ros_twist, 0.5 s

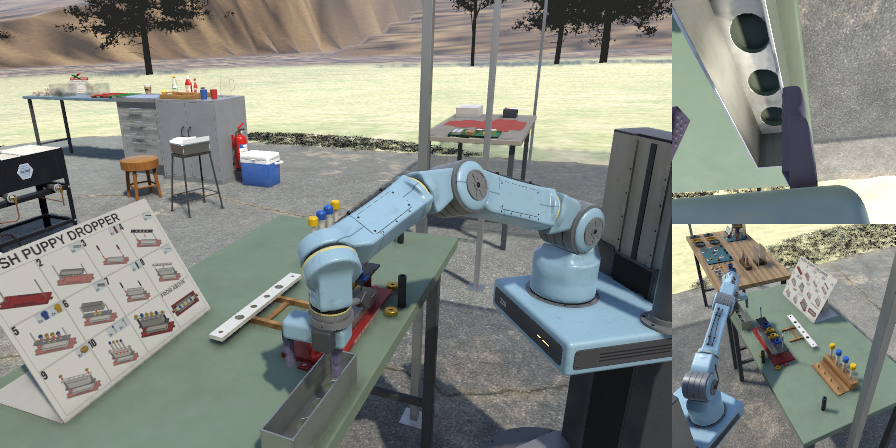R 681 311 99, -2 -3 -100, -84 54 0, 71. Camera 799 1012 596, -17 -93 -33, -98 19 -2

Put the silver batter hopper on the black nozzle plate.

twist: {linear: {x: 0.002, y: 0.005, z: -0.002}, angular: {x: 0.04, y: -0.02, z: -0.09}}
gripper: {position: 0.071}
